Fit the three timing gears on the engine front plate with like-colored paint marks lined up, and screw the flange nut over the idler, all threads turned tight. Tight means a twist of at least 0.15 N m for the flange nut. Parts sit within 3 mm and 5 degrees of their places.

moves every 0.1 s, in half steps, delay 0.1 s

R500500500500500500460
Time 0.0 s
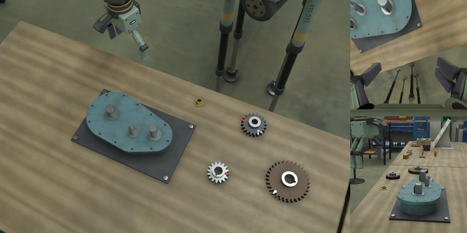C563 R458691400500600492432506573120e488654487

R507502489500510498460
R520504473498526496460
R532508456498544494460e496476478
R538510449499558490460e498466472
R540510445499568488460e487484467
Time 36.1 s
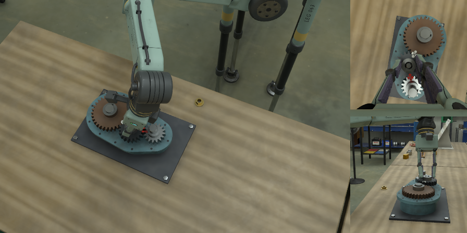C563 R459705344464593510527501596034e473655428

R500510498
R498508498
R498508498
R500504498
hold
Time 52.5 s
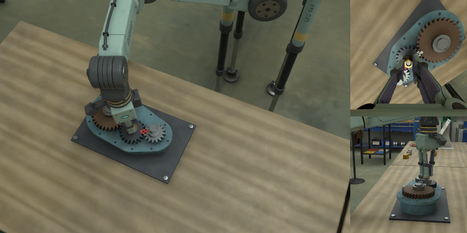C563 R459703344500600500481500598019e471660432

R500502502500626500500e508474507
R500500502500628500500
R502500500500628500500e510472505
R502500500500626500500e510472503
R502500500500624500500e512470503
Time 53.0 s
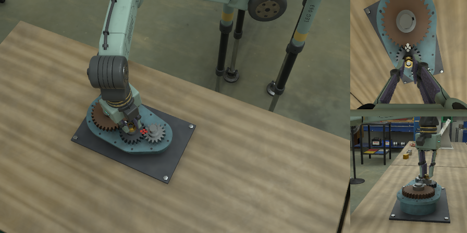C563 R459703344500600500579500561019e473654433

R502500500500624500500e504490502
R502500500498624500500
R502500500498624500500
R502500500500624500500e498506500
R502500500500624498500
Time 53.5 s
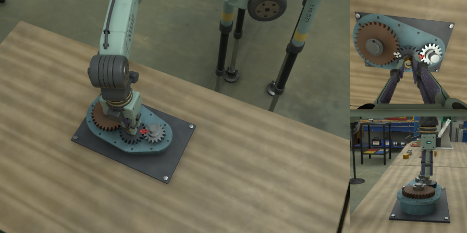C563 R460703344499600499590500457019e474650434

R502500500500624498500
R502500500500626500500e500502500
R502500500500624500500
R502500500500624500500e498506500
R502500500498626500500
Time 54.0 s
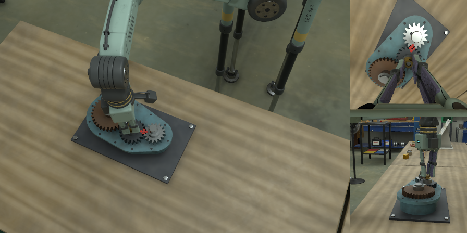C563 R460703344500600500503500400019e474651433

R500500500498626500500e498502498
R500500500500624498500e498506498
R500500500500624498500
R500500500500600500500
R500500500500552500500
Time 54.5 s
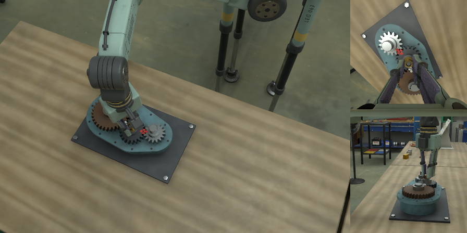C563 R460703344500600500413500451019e474652433

R502500500500516500500
hold
hold
hold
R500500500500500500510
R500500500500498500508
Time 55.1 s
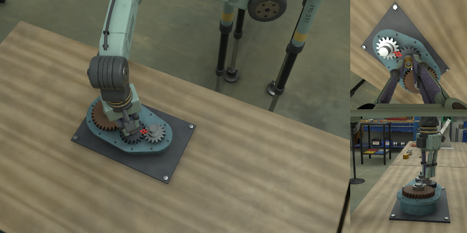C563 R460703344500600500407500464019e474650433

hold
hold
hold
hold
R500500500500474500500
R502500500500428500500e494514500
